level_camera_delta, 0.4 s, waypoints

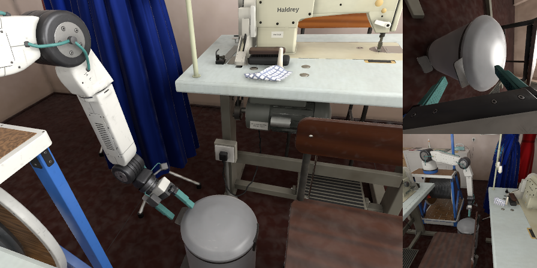R -138 702 582, 67 71 -24, 67 -71 -23, 110. Camera 1085, -5 56 82, 100 9 0

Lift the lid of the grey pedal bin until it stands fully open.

R527500492500500500500
